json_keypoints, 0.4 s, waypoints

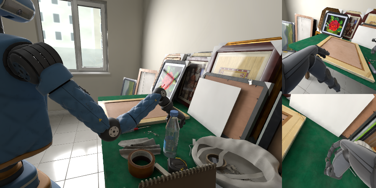R 533 -598 29, 0 0 -100, 39 -92 0, 7, tips 17 29 108, 25 60 109, 6 44 65, -13 42 58. L 434 23 130, -4 -74 -67, -100 8 -2, 96, tips 17 13 122, 29 -106 123, 6 -107 125, -18 -107 121. Camera -163 -719 403, 87 42 -26, 45 -89 4
{"right": {"points": [532.8, -598.9, 148.6, 527.8, -586.2, 28.7, 538.1, -610.8, 28.6], "thumb": [17.3, 28.8, 107.7], "index": [25.1, 59.8, 109.2], "middle": [5.6, 44.1, 65.1], "ring": [-13.4, 41.9, 57.7]}, "left": {"points": [438.7, 112.0, 210.9, 375.7, 28.0, 128.8, 491.3, 18.8, 131.5], "thumb": [16.8, 12.6, 122.0], "index": [29.1, -106.0, 123.5], "middle": [5.6, -106.9, 124.6], "ring": [-18.0, -107.0, 121.0]}}

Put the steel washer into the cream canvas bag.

{"right": {"points": [498.0, -637.4, 202.9, 511.9, -613.3, 85.7, 518.7, -632.1, 84.4], "thumb": [18.3, 31.9, 106.4], "index": [25.1, 56.2, 107.7], "middle": [5.6, 44.1, 64.8], "ring": [-13.3, 42.0, 57.5]}, "left": {"points": [438.7, 112.1, 210.9, 375.7, 28.1, 128.8, 491.3, 18.9, 131.6]}}
